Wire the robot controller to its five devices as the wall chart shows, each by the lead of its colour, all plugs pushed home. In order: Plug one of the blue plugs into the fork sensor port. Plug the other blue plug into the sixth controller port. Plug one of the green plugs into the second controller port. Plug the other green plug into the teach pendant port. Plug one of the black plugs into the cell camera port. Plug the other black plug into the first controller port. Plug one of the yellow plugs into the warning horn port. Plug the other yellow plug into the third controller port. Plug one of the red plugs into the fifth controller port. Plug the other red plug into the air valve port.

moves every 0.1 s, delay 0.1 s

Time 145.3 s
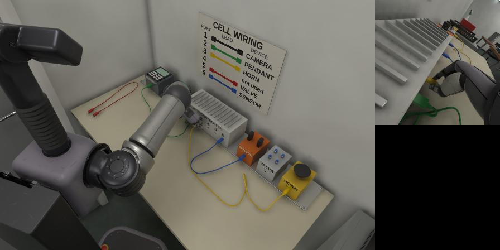C546 R512714454526594522564500423001t511529603i513549606m506538553r492536547e491632401

R504500507
R504499507
hold
hold
R502500504
R500500502
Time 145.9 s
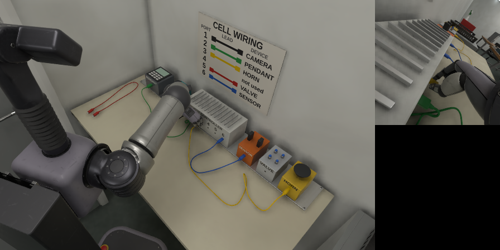C546 R512714454526594521564500423001t511530603i513549606m506538553r492536547e491632402

R499500500t508526487i507469483
R498500499t506520492i505476489
R498500499t501507498i501491498
Rt498500500i500501500
Rt499498500i500502500
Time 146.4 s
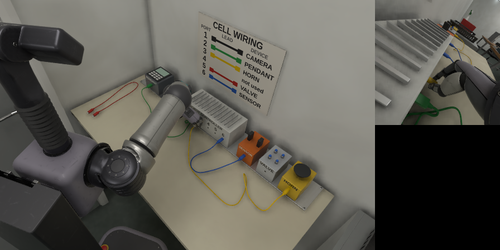C546 R511714454526594522565500424003t512528604i513550607m506538553r492536547e491631401

Rt499497499i500503499
Rt499496499i499504499
Rt500494500i499507499m500499504r500499504
Rt501496501i500505500r500498505
Ri500502500m499499507r500498506
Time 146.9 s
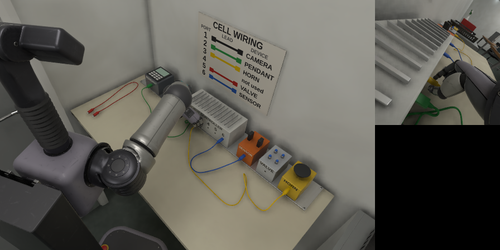C546 R511714454526594522565500424011t511523603i512557605m506537555r492535549e491631401

Rr500499504
Ri500499500m500500502r500500503
Rm500500502r500500502
Rm500500502
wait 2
R495490496m500501501
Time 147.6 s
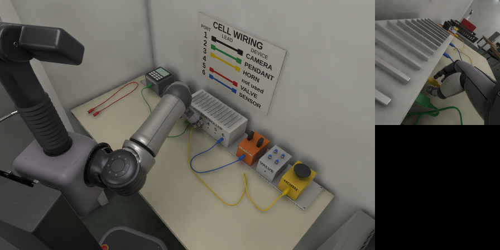C546 R511714454526594522565500424012t512522604i513557606m505536561r492534555e491631401

R490480492
R480469485500498500500
R469465480
R454465476500498500500
R441469475
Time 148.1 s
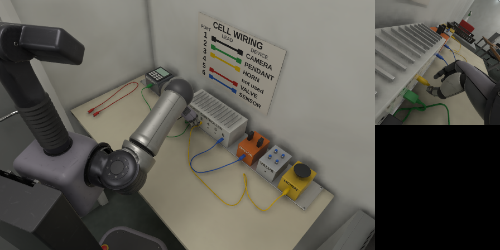C546 R502703448526594523566501425013t512522604i513557606m505537562r492534555e492620398

R433473475
R430475476
R429476476
R432476475
R442479477499499500500
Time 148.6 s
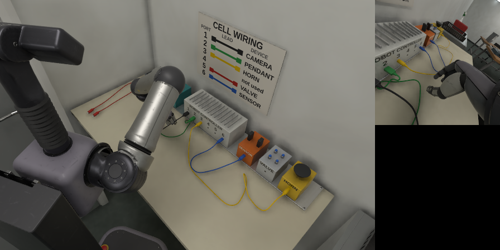C546 R476693439526594524567501425013t512522604i513557606m505537562r492534555e483610398

R455484481
R472490488
hold
hold
R499500500500501500500
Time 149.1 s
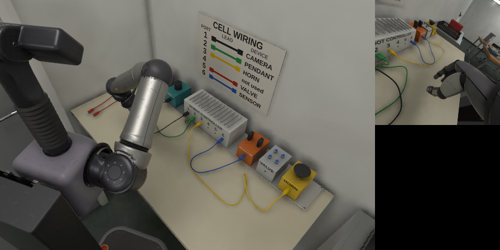C546 R462688433525594523567500426013t512522604i513557606m505537562r492534555e478607398

hold
hold
R500499499 B502503500
B507513500
B514526500
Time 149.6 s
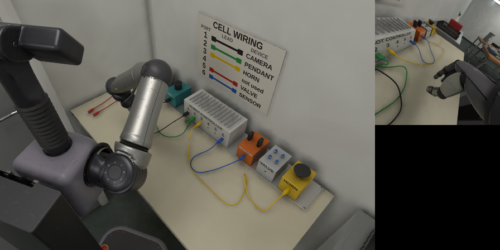C546 R461688433526594523567500425013t512522604i513557606m505537562r492534555e476607400

R496500503 B521539501
B526547501
B529552501
B529552501
B526547501
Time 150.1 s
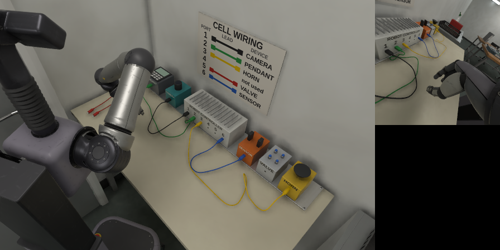C546 R443688453526594523567500426013t512522604i513557606m505537562r492534555e458607421

B521538500
B514526500
B507513500
hold
hold
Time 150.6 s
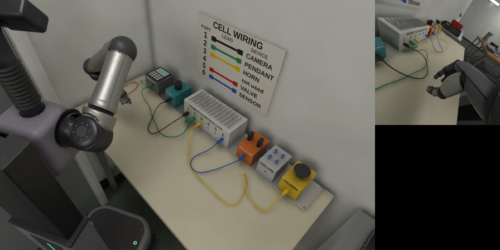C546 R432688466526594523567500426013t512522604i513557606m505537562r492534555e448607431

hold
hold
hold
hold
hold
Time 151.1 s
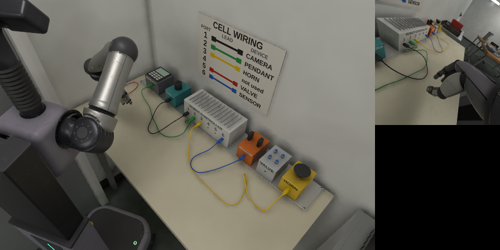C546 R433688465526594523567500426013t512522604i513557606m505537562r492534555e449607431

hold
R498500500501501500500
R496503501503504502500
R492508502506510504500
R487514504510517508500
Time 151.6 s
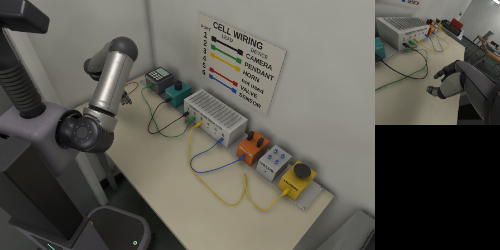C546 R432689466525594524565502424013t512522604i513557606m505537562r492534555e449607431

R481519505513525510500
R476523507515534513500
R471526508516542514500
R467527509516550516500e509524508
R463528510514558516500e509527508
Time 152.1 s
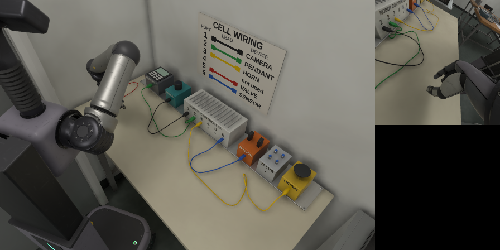C546 R423698469523592532524527407013t512522604i513557606m505537562r492534555e450614434

R460527512511564517500e509529508
R457526514507569517500e508529507
R457523517502572517500e508530506
R457520519496574517500e507531505
R460516522492573517500e507531504
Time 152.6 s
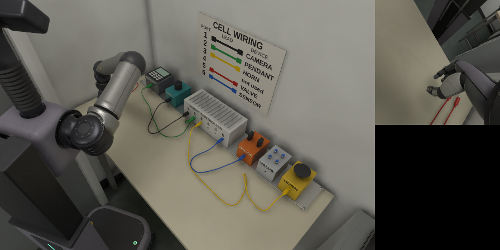C546 R404710475527595515424530442013t512522604i513557606m505537562r492534555e453627437

R464513524488570517500
R469510526486565517500
R474507526485558517500
R480505525485551515500e505523500
R485504522486542513500
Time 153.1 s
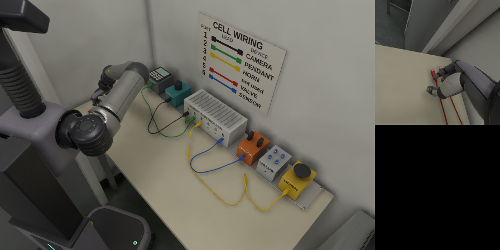C546 R391714483504598482402507519012t512522604i513557606m505537562r492534555e454637438

R490503518489533511500
R493501513492522508500
R496500507496513505500
hold
hold
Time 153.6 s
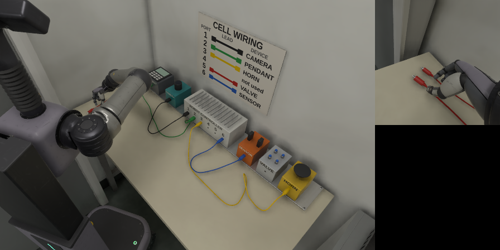C546 R387715490481594471417500555012t512522604i513557606m505537562r492534555e455642438

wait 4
R500499499
hold
hold
hold
Rt500502500i500496499
Rt501508499i501491498m500500499r500500499
Rt500503499i500496499m500500501r499500500
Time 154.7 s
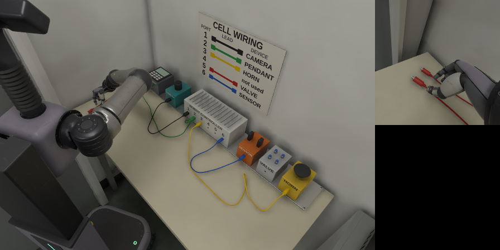C546 R387715490481594472417500555010t512523604i513555605m505537562r492534555e456642438

Rt500499501i500502501m500500501
R499500499t500496501r500500501
hold
Rt500499500
hold
R499500498
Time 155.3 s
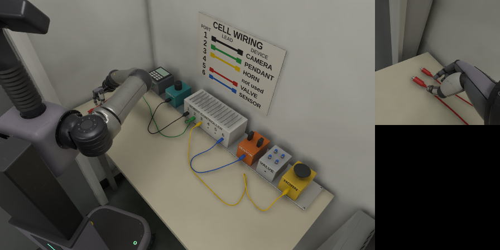C546 R387715490481594472417500555010t513523605i513555606m505537563r492534556e456642438

R497501495
R495504491
R492508488500501499500
R491513487
R492516489
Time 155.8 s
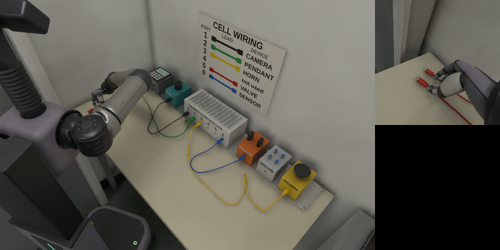C546 R385718486481594472417500556010t513523604i513555606m505537563r492534556e456641438

R494517491
R497514495
R498510497
R499506499
hold
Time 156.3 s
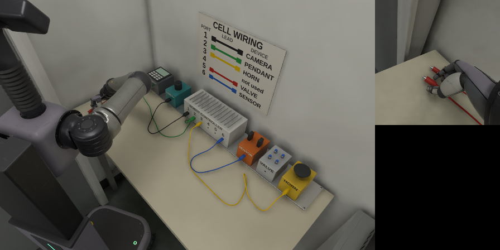C546 R384723484481594472417500556010t513523604i513555606m505537563r492534556e455645438

hold
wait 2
Rt500505500i500494500
hold
Rt500505500i500493500
Rt500505500i501493500
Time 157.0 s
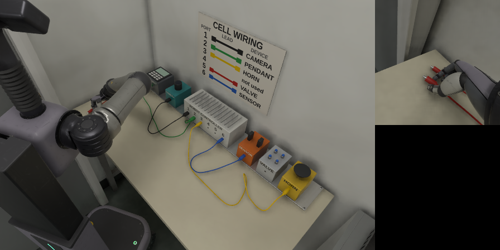C546 R384723484481594472417500556005t513527605i513551606m505537563r492534556e455645438

Rt500505499i501493498m500500499
Rt501514495i503485493m500500497r500500498
Rt502522490i504477488
Rt502517493i503484493m500500497r500500497
Rt501515495i501487495m500500497
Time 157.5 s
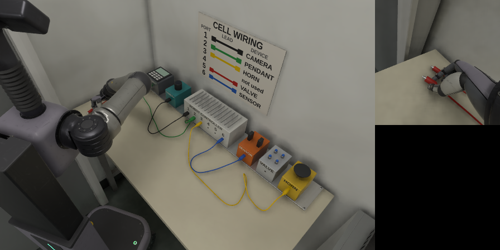C546 R384724484481594472417500556002t513528604i515548605m505537559r492534553e455645438

Rt501510497i500491497r500500498
Rm500500497r500500498
Ri502490496r500500498
Rm500500497r500500498
hold
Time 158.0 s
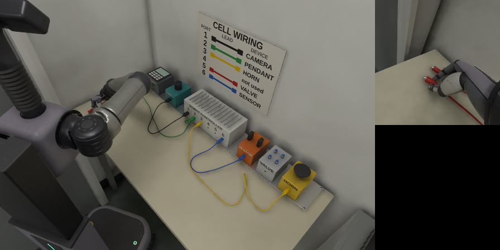C546 R384724484481594472417500556003t513527604i514549605m505537556r492534550e455645438

R499499499m500500498r500500498
R500492499
R502484498
R509472495500496500500t502511497m500501499r500501499
R518465490500491500500
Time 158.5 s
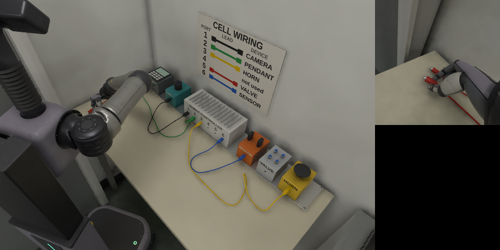C546 R385719484482594472417501555003t513527604i514549605m505537554r492534548e456641438

R530465484500482501500e528490486
R539470480500474500500t502513496i502488496r500501499e531500483
R545479477500468500500t502516494i502485494
R547485476500465500500t502518493i502483493
R548490475499464500500t502520492i503481491
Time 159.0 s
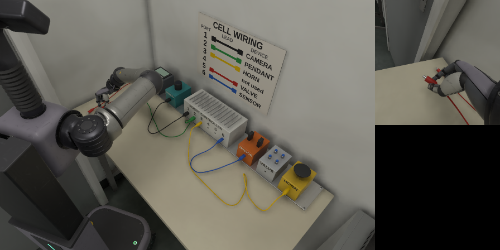C546 R401708475493594468403500523003t513528604i513549605m505538553r492536547e468640431

R548492474499464500500t503521491i504479490
R548494474499464500500t503522490i505477489
R548495473499464500500
R548497473499465500500t503522491
R549498473499465500500
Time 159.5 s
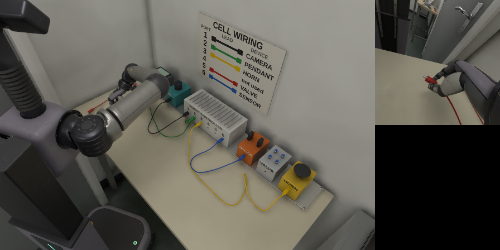C546 R422705465509594468404500471002t513528604i513549605m506538553r492536547e473640428

R549498473500465500500
R550498473500464499500
R550499472500464499500
R550500472499464499500
R550500472499464500500
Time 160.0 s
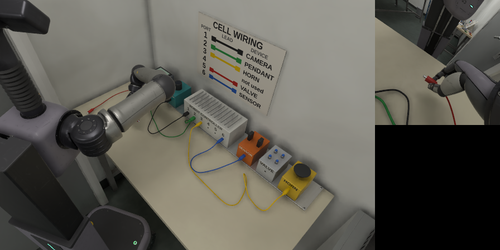C546 R446705452525594478435500424002t513528604i513549605m506538553r492536547e479637422

R551500472499464499500
R551500472499464499500
R551501472499465499500
R551501473500465499500e518486472
R552502473500465500500e518486469
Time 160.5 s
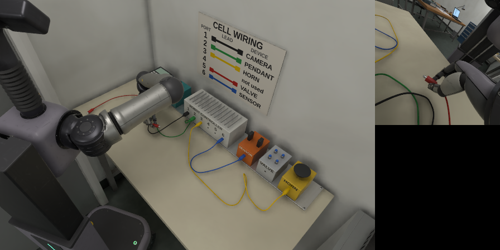C546 R468705441533594494481500402002t513528604i513549605m506538553r492536547e486633412

R552502473500464500500e519488464
R552503474499464500500e520494459
R552503474499464499500
R553504475500465499500
R554505476500465499500
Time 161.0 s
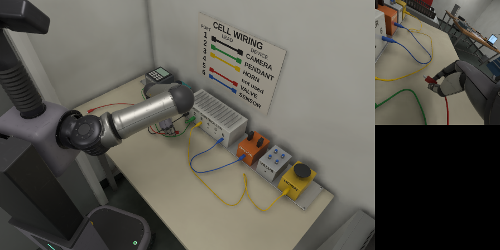C546 R491707431532594511532500405002t513528604i513549605m506538553r492536547e495629394

R554507478500465499500
R551510482500468499500
R547512487500474499500
R539513495500483499500
R529513501499490499500
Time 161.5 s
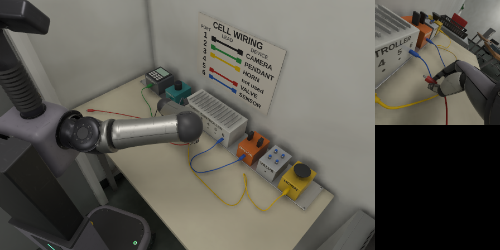C546 R510711425526594522564501423002t514528604i513549605m506538553r492536547e499635371

R519511504
R510508504
Rt501516494i503484493m500500499r500501499
R501501501t501510497i502490497
hold
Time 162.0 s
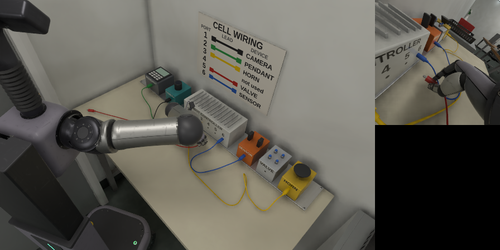C546 R515714427526594522567499426003t513528604i513549605m506538552r492537546e499635372

hold
Rt500510497
hold
hold
hold
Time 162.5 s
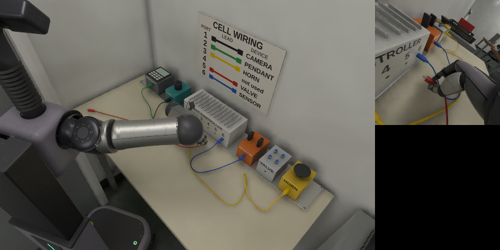C546 R515714427526594522567499426003t513528604i514549606m506538552r492537546e499635372

hold
R499499501
hold
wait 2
R504499504500501501500
R508498508500502501500
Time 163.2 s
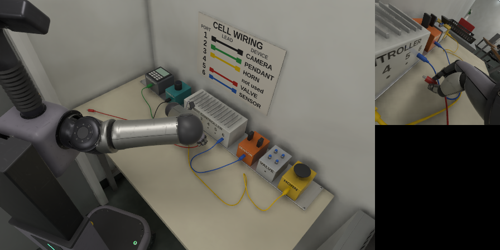C546 R515714427526594522567500425003t513528604i514549606m506538552r492537546e499635373

R513498513500503501500
R515498515500503501500
R515498514t502510497
R512498512500501501500
R509498508
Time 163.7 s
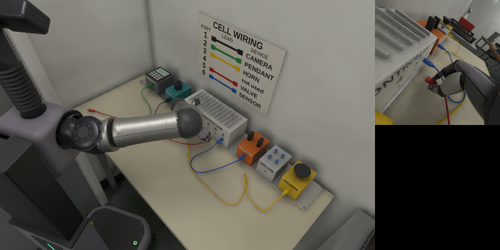C546 R521714432525595521564500423003t513528604i514549606m506538552r492537546e498633379

R506499506
R504499504
R504499504
R503499504
R503499504
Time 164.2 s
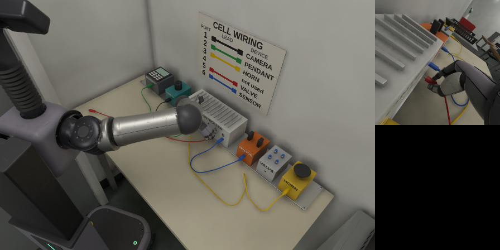C546 R524714435524595521564501423003t514527604i514549606m506538552r492537546e498632381

R504499504
R504499504
R503499504t501512496i501488495
R502499503t503514495i502486494
Rt504516494i503484493
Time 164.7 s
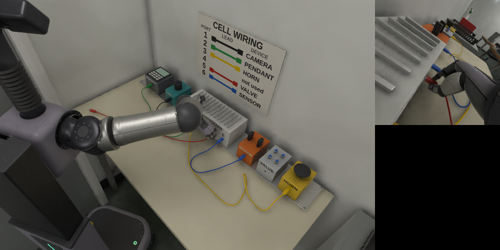C546 R525714436524595521564501423003t512528604i513549605m506538552r492537546e498632382

Rt504518493i503482492
Rt504520492i504479491
Rt504521491i502476488
hold
Rt505521491i503477489
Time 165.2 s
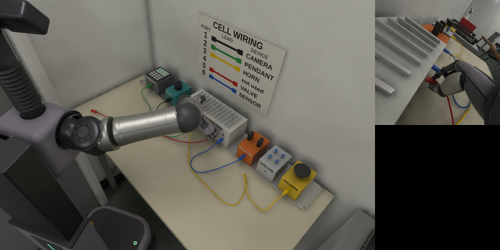C546 R526714436524595521564501423002t512529604i513549605m506538552r492537546e498632382

R500499502
R500499504
R500499505
R500499507
hold
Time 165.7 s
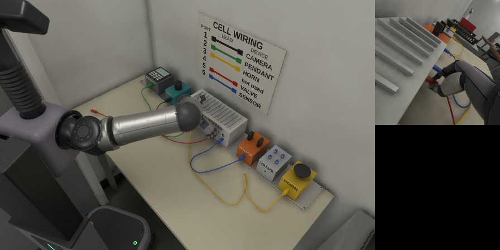C546 R525714436524595521564501423002t512529603i514549605m506538552r492537546e497632383

hold
hold
hold
R502499505t506525488i506472485
R503499506t506526488i506471484
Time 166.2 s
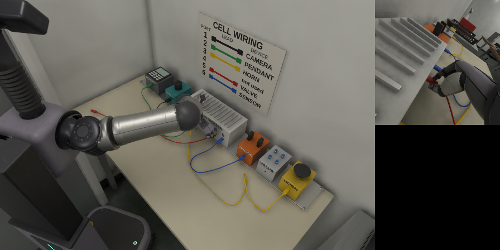C546 R525714437524595521564501423002t513529603i513549605m506538552r492537546e497632384

R504499507t506526487
R504499507
R505499508
R505499509
R505499509
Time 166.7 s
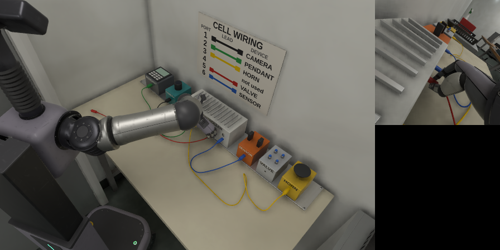C546 R526714438524595520563501423001t512530603i513550606m506538552r492537546e497632385

R504499508
hold
R504499508
hold
hold
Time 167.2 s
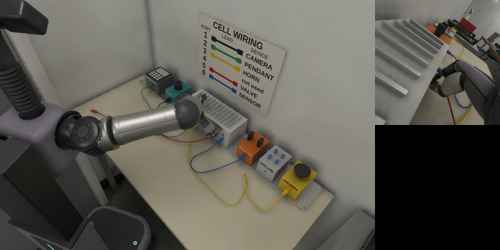C546 R527714438524595520563500423001t511531603i513550606m506538552r492537546e497632385

hold
R501499505t509525488
R499499503t505525488
R497499501
R496499500t504520492i505476489
R497499500t501507498i501492498
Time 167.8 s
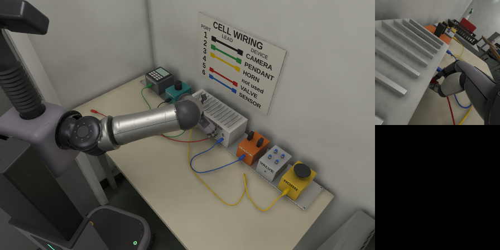C546 R526714437524595521564501423001t512530603i513550606m506538552r492537546e497632384

R497499500t500499500i500501500
Rt500498500i500502500
Rt500497500i500502500
Rt500496500i500502499
Rt500495501i500504499m500499504r500499504
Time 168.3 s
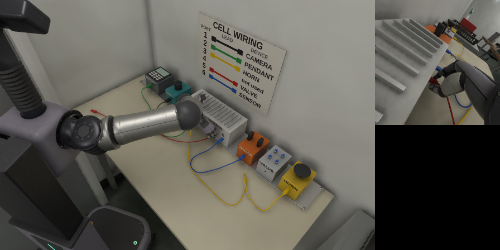C546 R526714437524595521564501423005t512528603i513554606m506538552r492537546e497632384

Rt501495501m500497505
Ri500502500m500500505r500497506
Rm500500505r500498506
Ri500499500m500500503r500499504
Rm500500502r500500503
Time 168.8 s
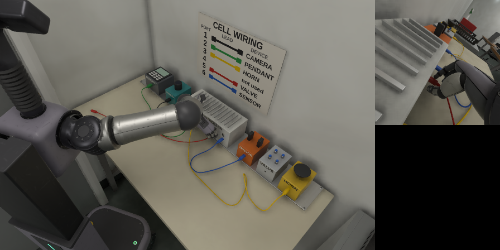C546 R526714437524595521564501423012t513523604i513558605m506536559r492534554e497632384

Rm500500502
hold
Rm500500502
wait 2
R495490496
R490481493
R480470487500498499500
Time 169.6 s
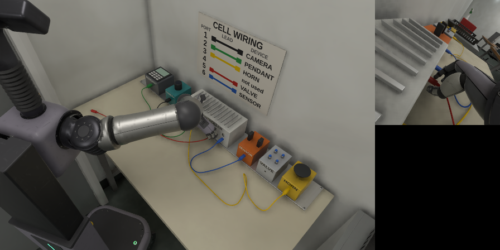C546 R525711436524595521564501423011t513522604i513557605m506536562r492534556e498631381

R469465484500495499500
R453469492501487498500e502504470
R440477503501480498500
R431486514501473498500
R429492521501469499500
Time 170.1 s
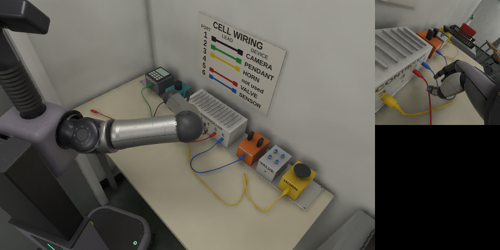C546 R505700435522594527578500438011t513522604i513557605m506536562r492534556e498631373

R428496524501467500500
R428498526501466500500
R429499527501467500500
R429500528502467500500e486486548
R429501528501467500500e483489549
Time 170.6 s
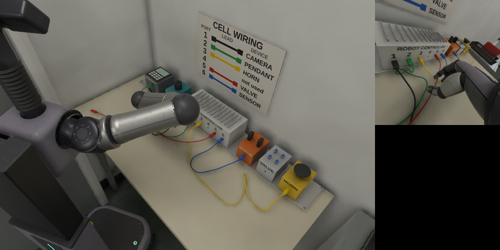C546 R478699445509593535597499477011t513522604i513557605m506536562r492534556e494623390

R429501528501467501500
R430502529501467501500
R430502530502467501500
R430502530502467501500
R430503530502467501500e471500541
